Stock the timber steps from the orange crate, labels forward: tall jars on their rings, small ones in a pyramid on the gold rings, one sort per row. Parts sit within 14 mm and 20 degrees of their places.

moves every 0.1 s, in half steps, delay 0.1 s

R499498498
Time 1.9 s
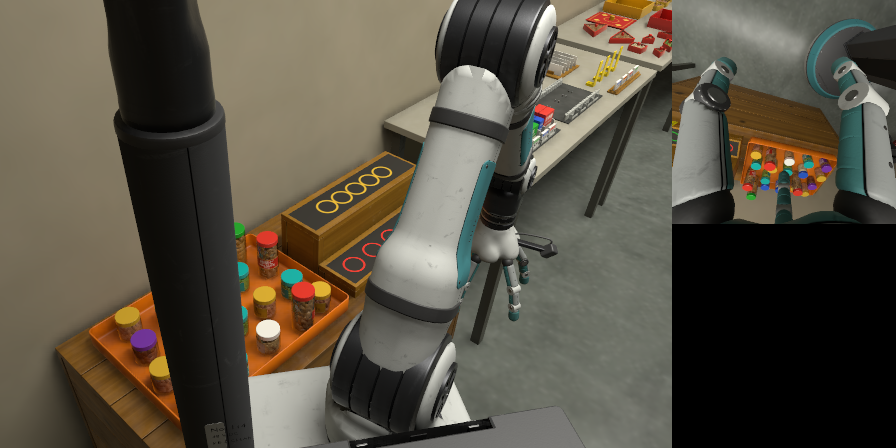C537 R574685451500600500402500479158t500410647i585472647m553573647r447573647l415472647e541549389

B501498502
B504493506
B508486511
B513479517
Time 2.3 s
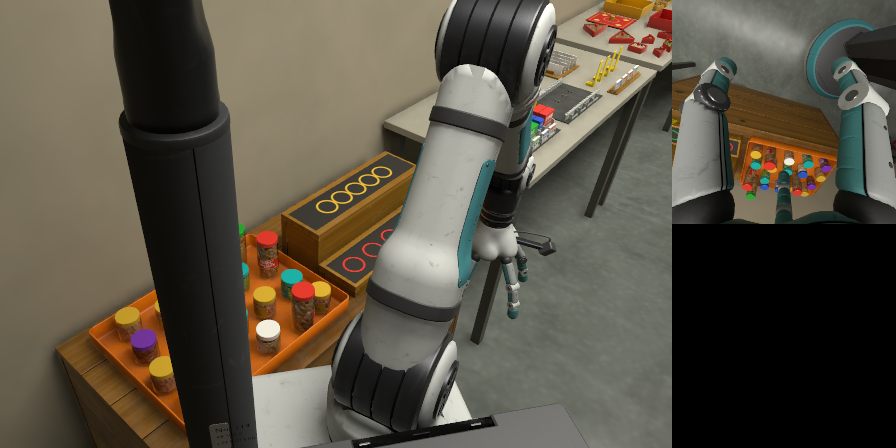C537 R574684452500600500403500477158t500410647i585472647m553573647r447573647l415472647e541549390

B517473522
B521467527
R503500501 B524462532
B527457536
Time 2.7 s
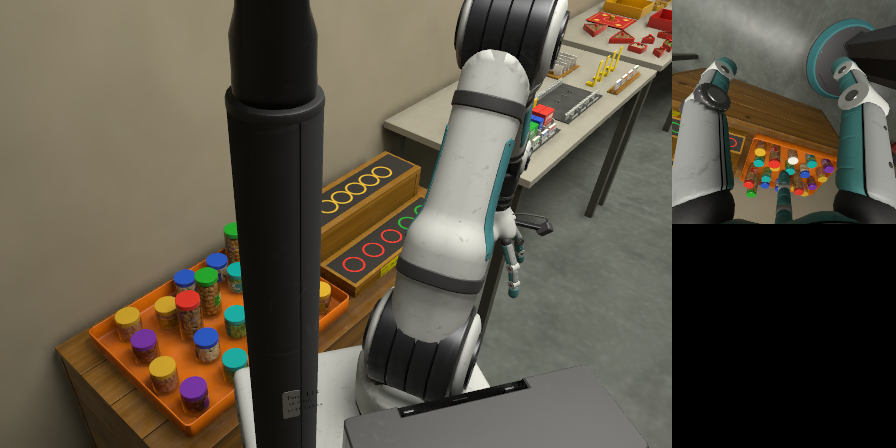C537 R576685467500600500404500470158t500410647i585472647m553573647r447573647l415472647e548549401

B530453540
B533449543
B535446546
B537444548
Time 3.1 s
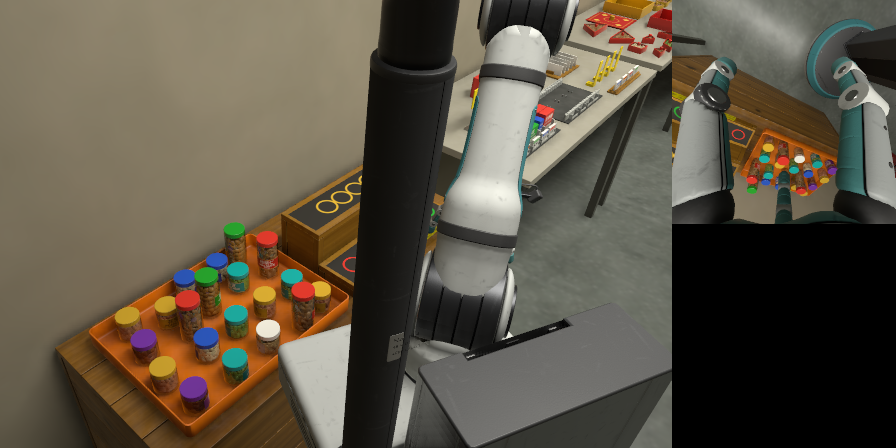C537 R578685491500600500409500458158t500410647i585472647m553573647r447573647l415472647e557548421

B538443549
B538442549
B538442549
B537443548
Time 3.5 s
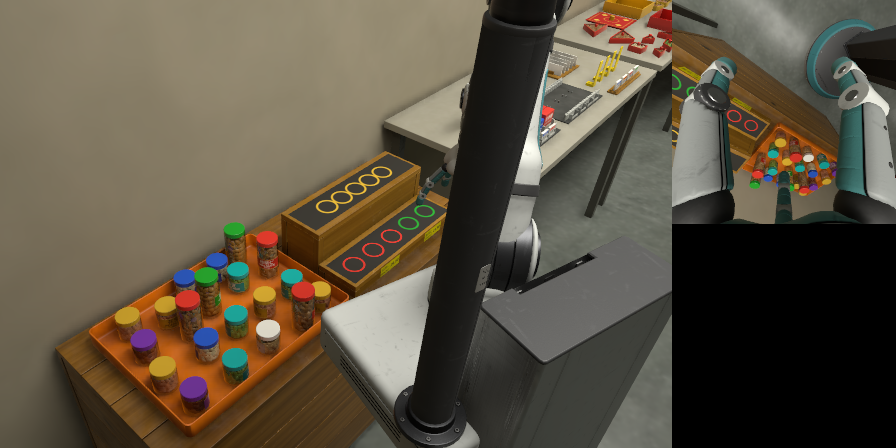C537 R575685520500600500416500445158t500410647i585472647m553573647r447573647l415472647e564549447

B536445547
B535447545
B533450543
B530454540
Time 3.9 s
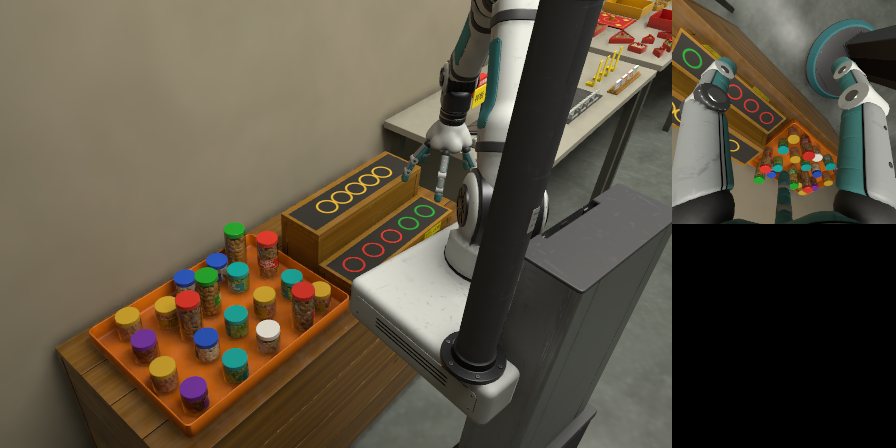C537 R568685547500600500425500434158t500410647i585472647m553573647r447573647l415472647e568549474

B526458536
B523463531
B520468526
B516474521
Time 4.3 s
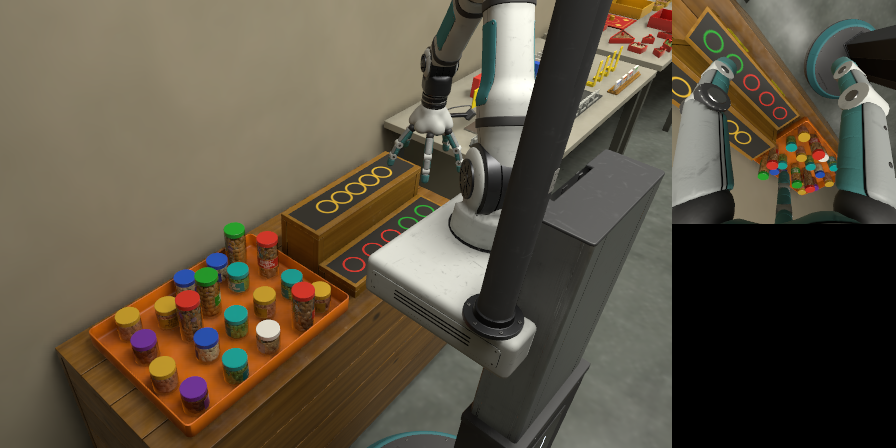C537 R560685566500600499433500426158t500410647i585472647m553573647r447573647l415472647e568548494

B512481516
B508488511
B503494506
hold
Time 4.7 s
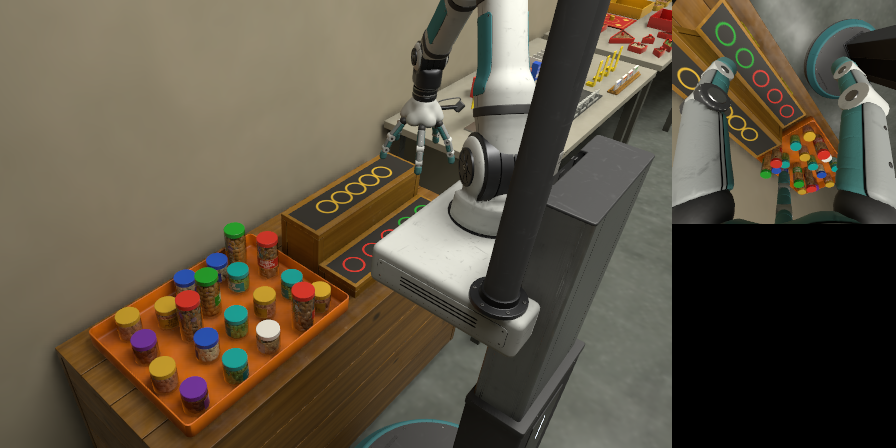C537 R556685574500600499436500423158t500410647i585472647m553573647r447573647l415472647e567548503

hold
hold
hold
hold
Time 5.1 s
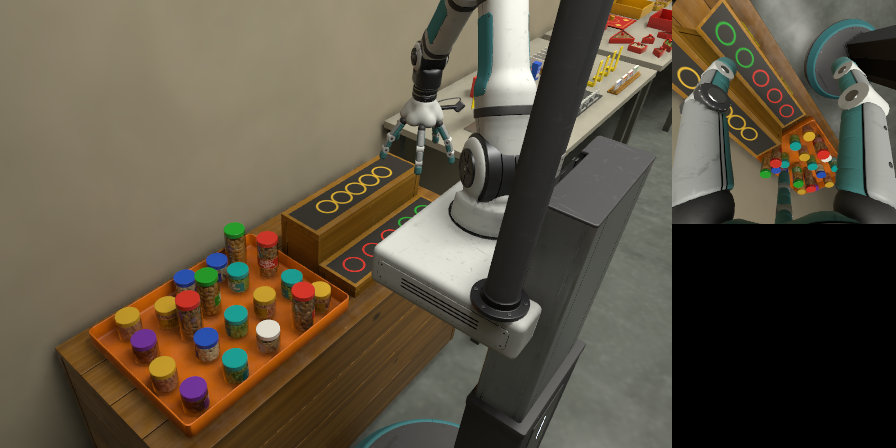C537 R556685573500600500436500423158t500410647i585472647m553573647r447573647l415472647e568548504

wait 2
Rt500502499i498501499m499498499r501498499l502501499
Rt500516504i483506505m489485505r511485505l517506505
Rt500532507i481506505m488484505r512484505l519506505
Rt500532506i481506504m488484504r512484504l519506504
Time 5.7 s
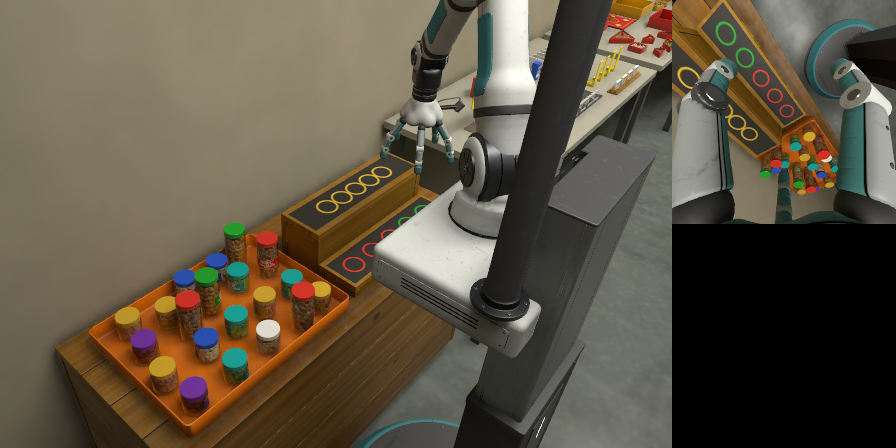C537 R556685573500600500436500423155t500414647i582474647m550569647r450569647l418474647e568549504

Rt500534502i484505502m490486502r510486502l516505502
Rt500537495i488504501m492489501r508489501l512504501
Rt500537490i489504500m493491500r507491500l511504500
Rt500536484i492503499m495493499r505493499l508503499
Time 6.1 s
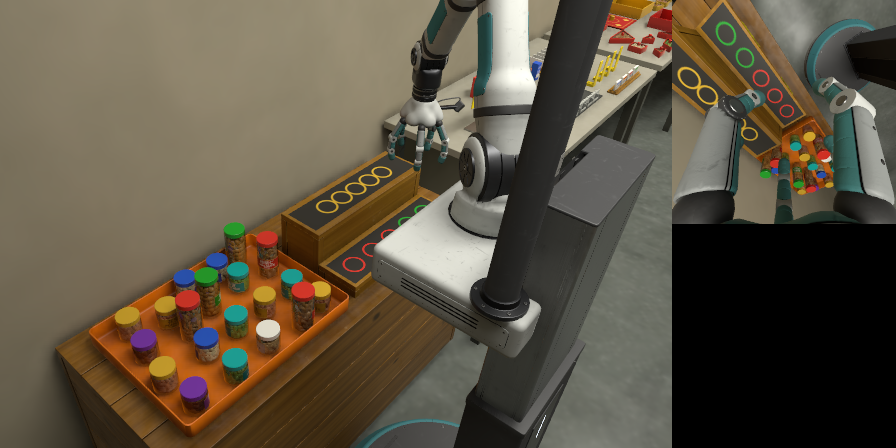C537 R556685573500600500436500423097t500457652i560480652m537551652r463551652l440480652e568549504

Rt500533479i493502499m496495499r504495499l507502499
Rt500526482i494502498m497495498r503495498l506502498
Rt500520486i494502498m497495498r503495498l506502498
Rt500517488i495502498m497496498r503496498l505502498
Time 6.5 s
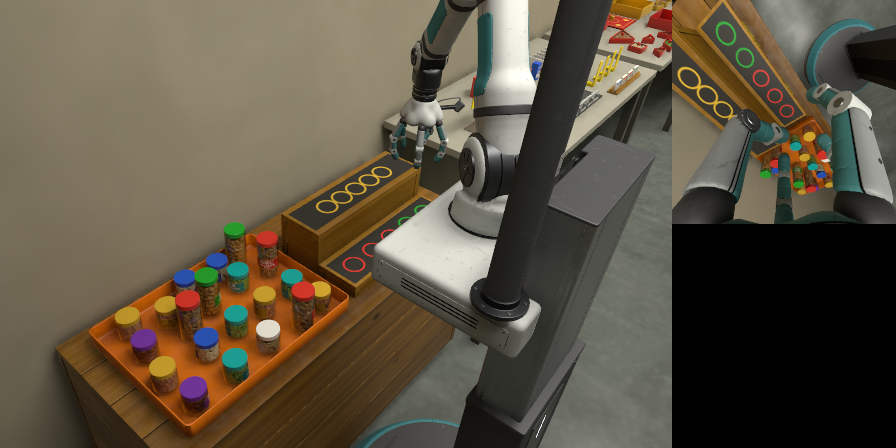C537 R556685573500600500436500423056t500500631i551483651m531544651r469544651l449483651e568549504

Rt500516487i495502498m497496498r503496498l505502498
Rt500515481i495501497m497496497r503496497l505501497
Rt500512480i496501498m498497498r502497498l504501498
R502498496
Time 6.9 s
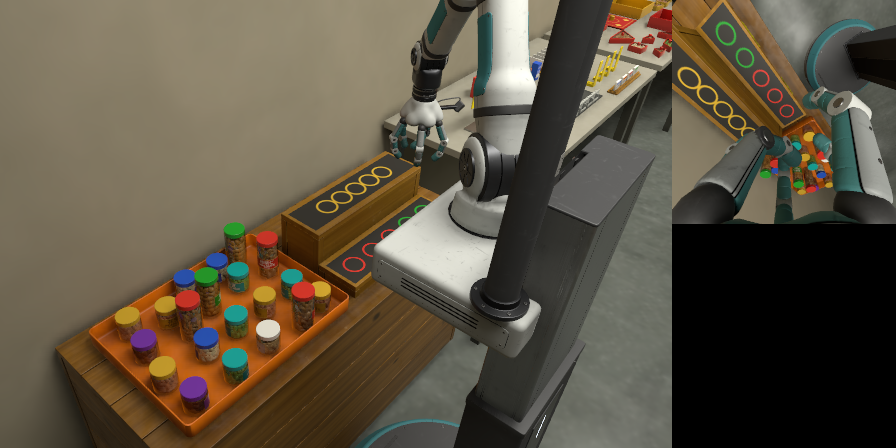C537 R556685573500600500436500423060t500521615i545486648m528538648r472538648l455486648e568549504

Rt500503492
Rt500501497
hold
hold
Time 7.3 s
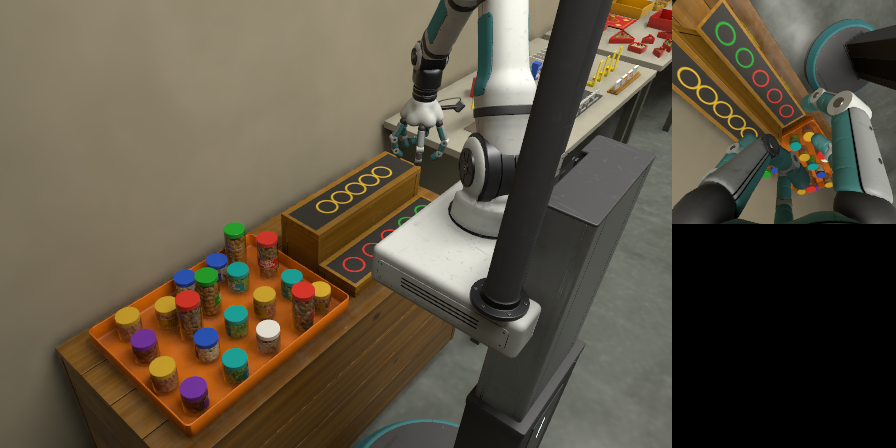C537 R556685573500600500436500423063t500528600i543486647m527537647r473537647l457486647e568548504

R478506489
R450516477500504500500
R420526465500508500500
R398534459500512500500
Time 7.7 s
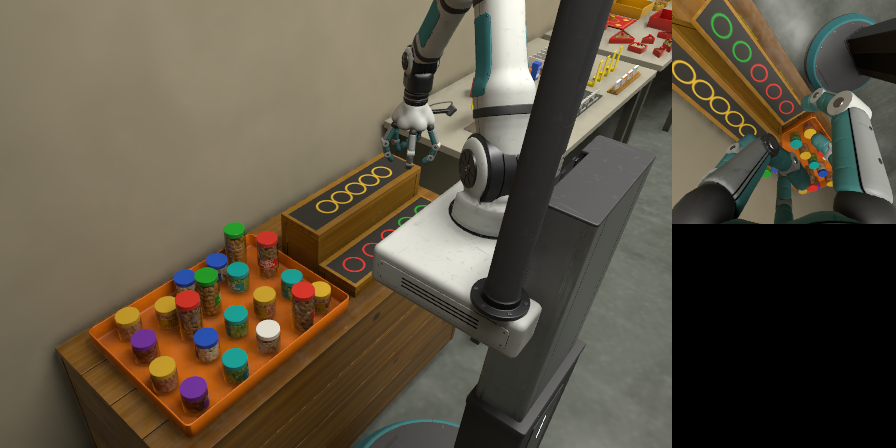C537 R549687570500600500434500425063t500528600i543486647m527536647r473537647l457486647e565549504

R389538455500514500500
R388538453501516502500
R388540453501518502500
R388540453499518503500
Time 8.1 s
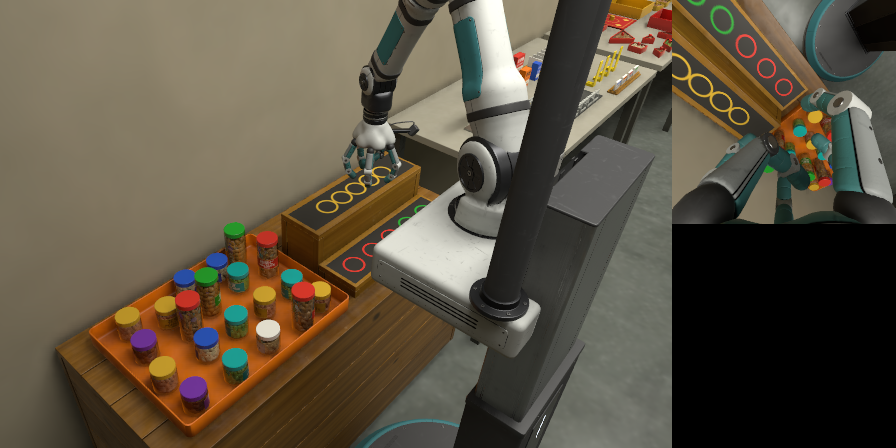C537 R524696560501600500426501433063t500528600i543486647m527536647r473537647l457486647e554552505

R388540453499518503500
R388540453501518502500
R389540455501518502500
R389540455499518503500
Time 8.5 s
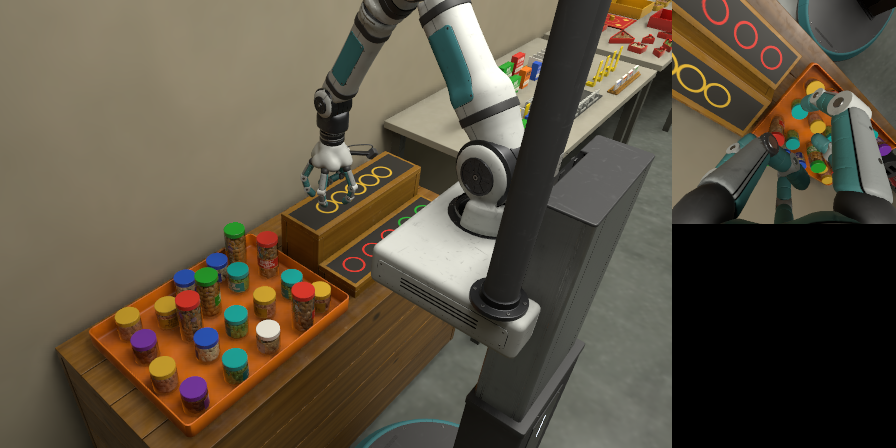C537 R499705550501600500418501443063t500528600i543486647m527536647r473537647l457486647e539558506

R389540455499520503500
R388540456499520503500
R389540455499518503500
R390542456501518502500
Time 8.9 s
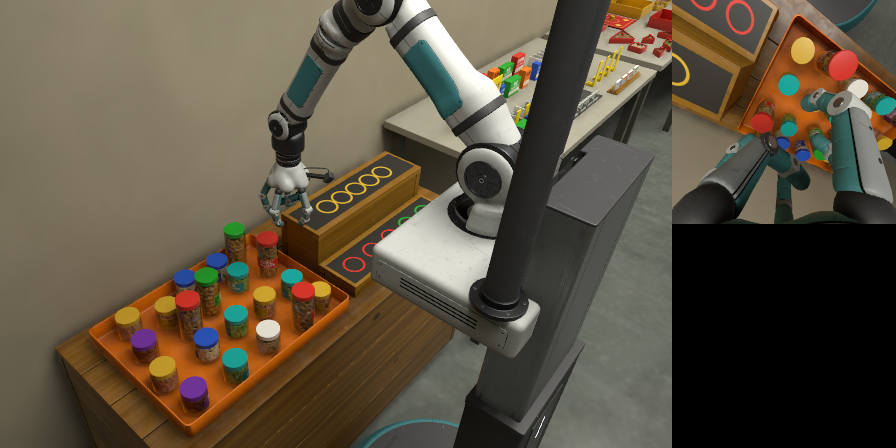C537 R473715540501600500410500456063t500528600i543486647m527536647r473536647l457486647e523568504

R390544456501518502500
R392544455499518503500
R392544455499518503500
R393544457499516503500
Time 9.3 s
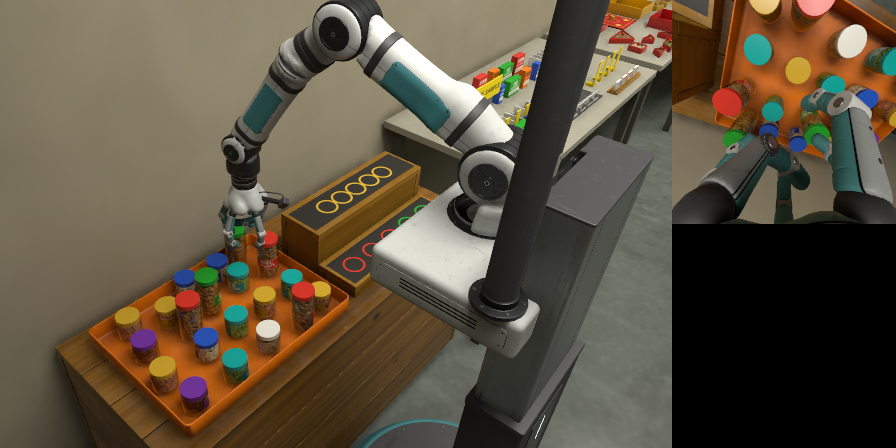C537 R448725530501600500405501469063t500528600i543486647m527536647r473536647l457486647e508582500

R402544461498514501500
R416542465501512502500
R441536476501508502500
R467526486499504503500
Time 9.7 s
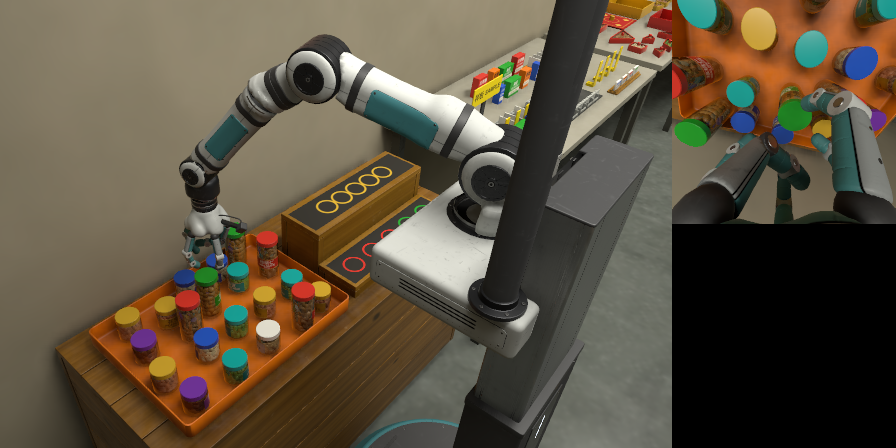C537 R427735521501600501402501479063t500528600i543486647m527536647r473537647l457486647e496599494

R488512495499502503500
hold
hold
R503498501
R502502499
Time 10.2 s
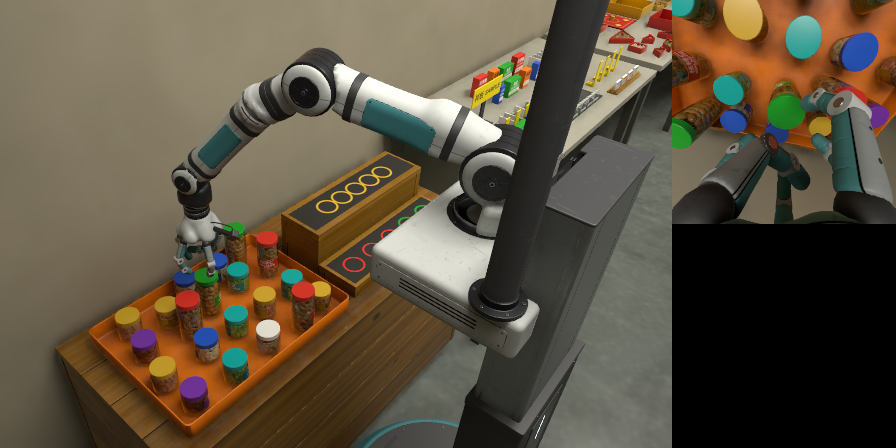C537 R424738520500600500402500481063t500528600i543486647m527536647r473536647l457486647e494605493

R501528497
R502556495
R502560495
R501546497
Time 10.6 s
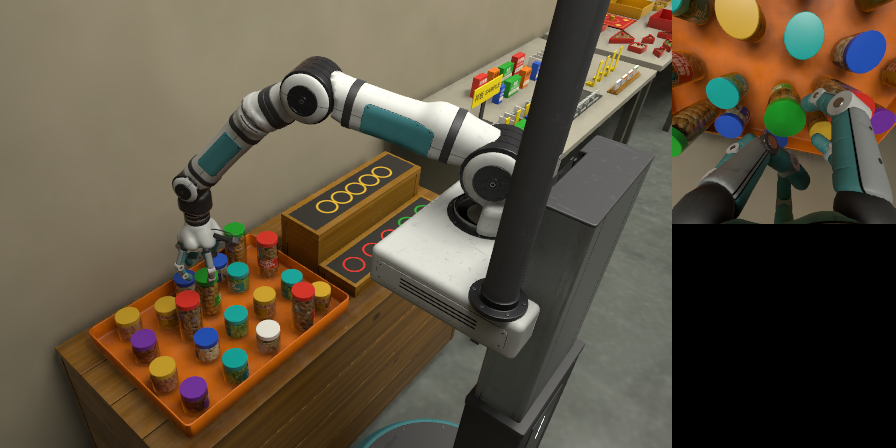C537 R424745519500600500402500481063t500528600i543486647m527536647r473537647l457486647e493611493

R503528498
R503514498
R502504499
hold
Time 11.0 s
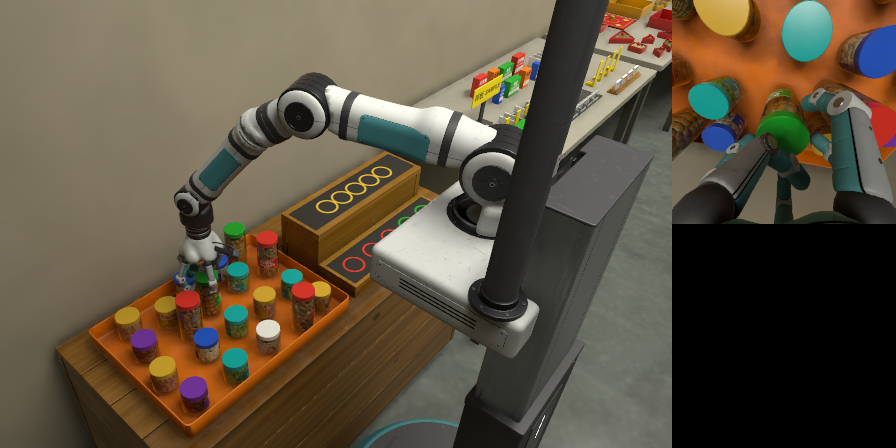C537 R424752519500600500402500481063t500528600i543486647m527536647r473536647l457486647e492617494

R503498501
hold
hold
hold
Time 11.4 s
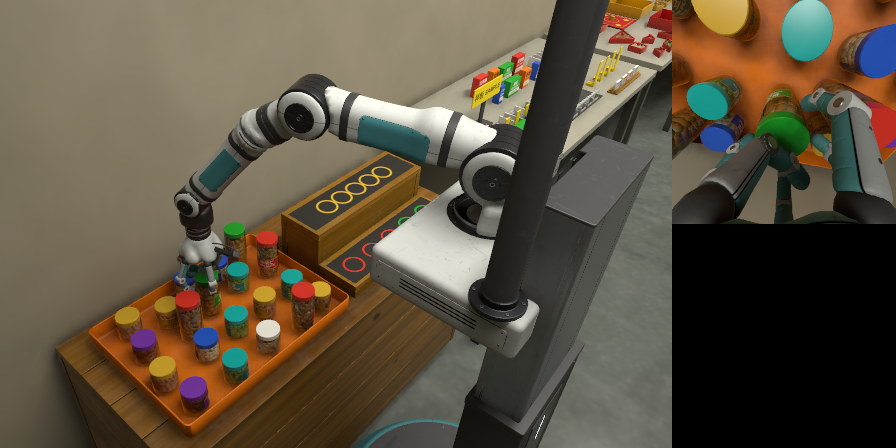C537 R424753519500600500402500481063t500528600i543486647m527536647r473536647l457486647e492617494

R503496501
hold
hold
hold
Ri489503500m494492500r506492500l511503500
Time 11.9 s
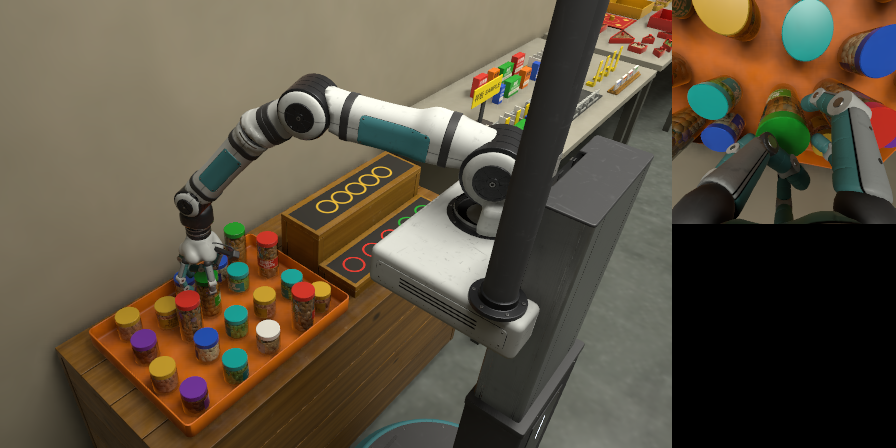C537 R424753519500600500402500481063t500528600i543486647m527536647r473536647l457486647e492617494

hold
Ri489504500l511504500
Ri491503500m497496500r503496500l507503500
Ri488504499l511504499
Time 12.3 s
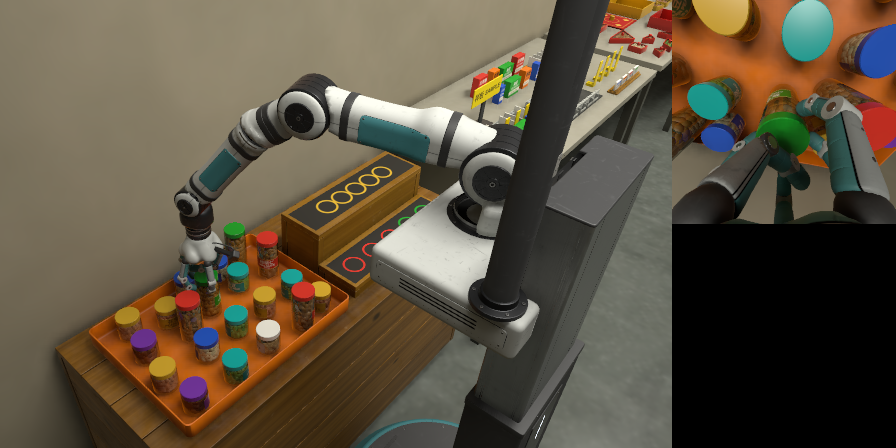C537 R424753519500600500402500481051t500528600i535489648m521529647r479529647l465489647e492617494

R503498501i487504498l513504498
Ri484504495m499498499r501498499l515503496
Ri482504493r502497498l518503493
R504500500i481502493m498496498r502496498l519502493
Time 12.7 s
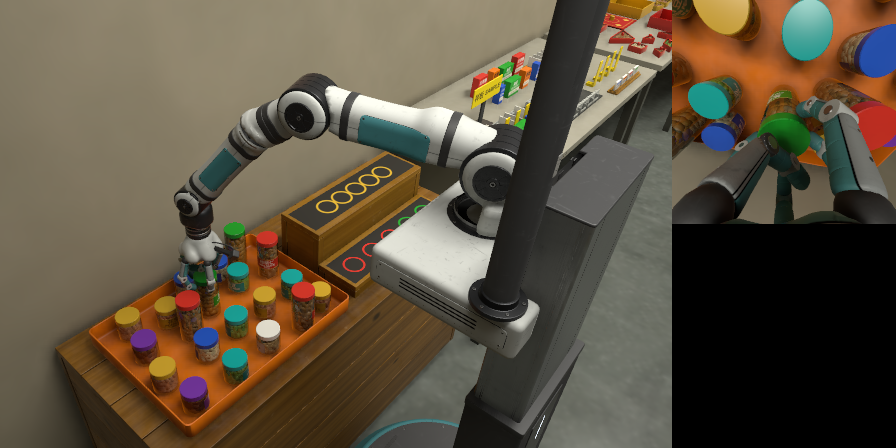C537 R424752519500600500402500481051t500528600i534491649m521529647r479529647l466490649e492617494

Ri481501493m497495497r503494497l519501493
hold
hold
R504474500500502500500
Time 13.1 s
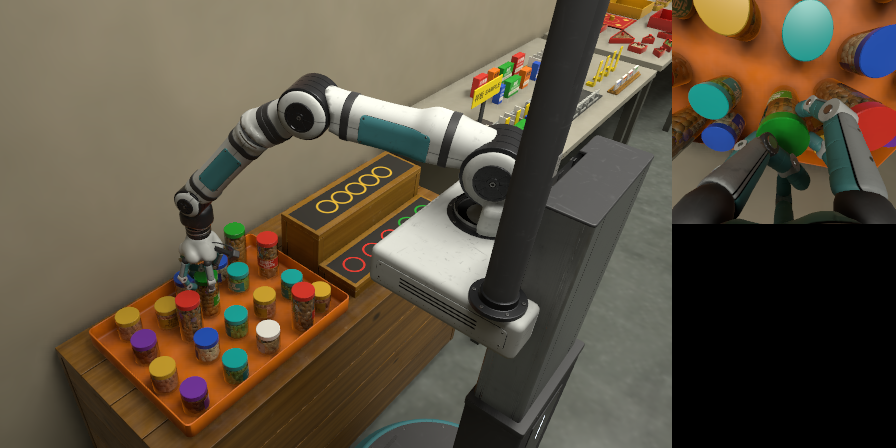C537 R424752519500600500402500481049t500528600i534489649m520528646r479528646l466489648e492617494

R506444503498504501500
R517412513499508503500
R536392523500512500500
R556394537500514500500
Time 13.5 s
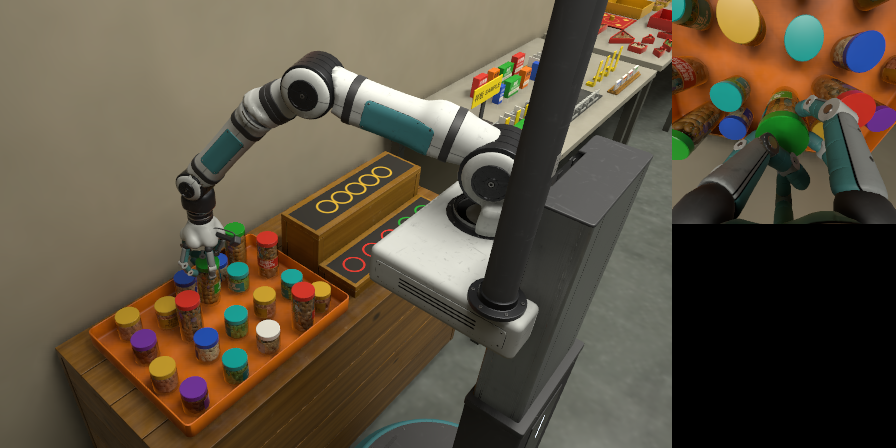C537 R427739521499600500401499485048t500528600i534489649m520527645r479527646l466488649e494607494

R572408551500514500500
R585422560499516498500
R589432564499518498500
R593442567499518498500
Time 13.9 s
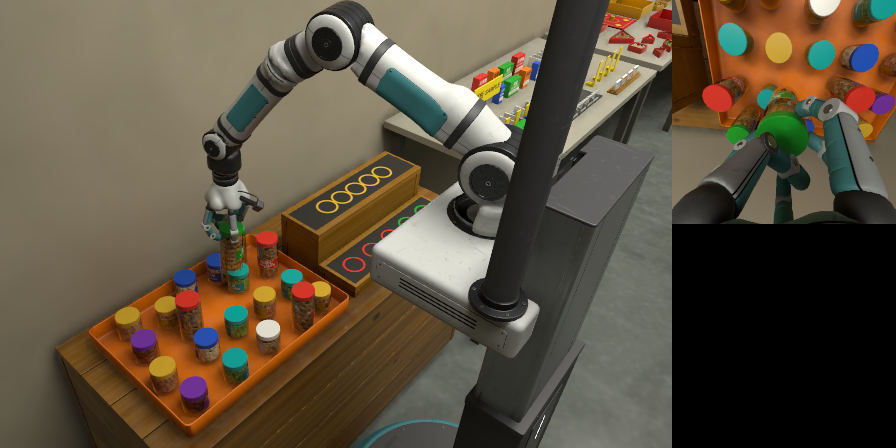C537 R443720532499600500400499497048t500528600i534489649m520527645r479527646l466488649e504585498

R596448568502516499500
R600456567502518499500
R601460569499518498500
R600464572499518498500
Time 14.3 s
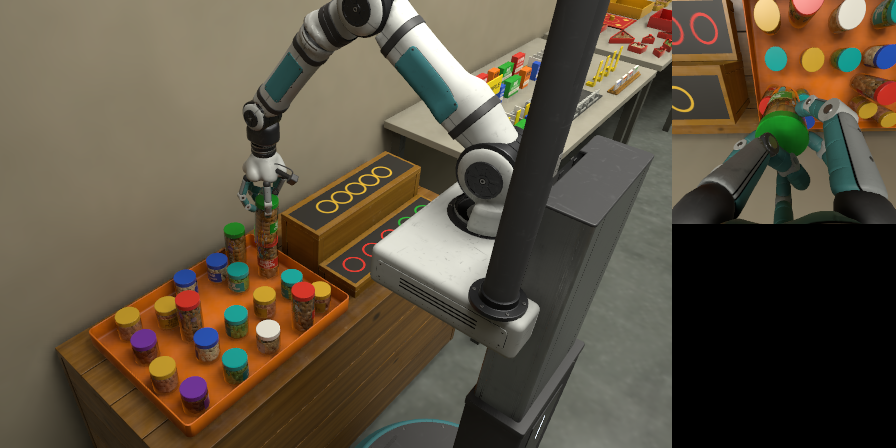C537 R464710547499600500401499511048t500528600i534489649m520527645r479527646l466488649e518573504

R601470574500520500500
R603474573500520500500
R605476572502518499500
R602480571502520499500
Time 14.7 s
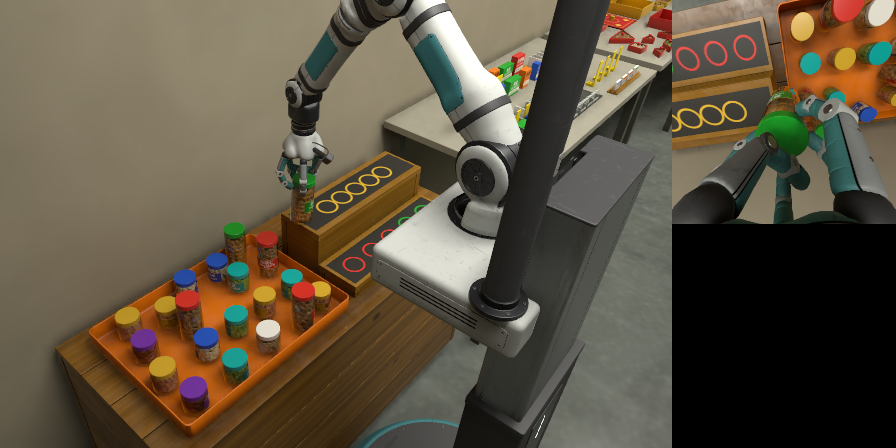C537 R486703563499600500403499526048t500528600i534489649m520527645r479527646l466488649e531566511

R602484571499520498500
R603486573499520498500
R605488572502520499500
R605494572502520499500
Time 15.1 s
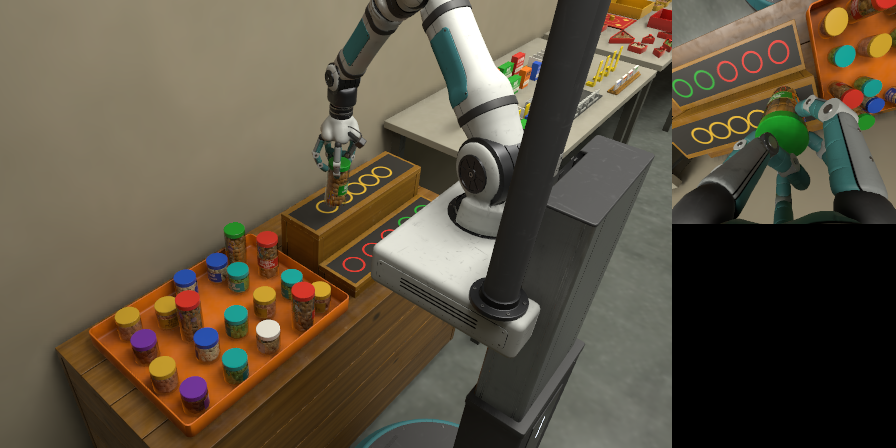C537 R509701580499600499408500540048t500528600i534489649m520527645r479527646l466488649e543564517

R603496573502520499500
R603500573502518499500
R604504570499518498500
R604510570499518498500
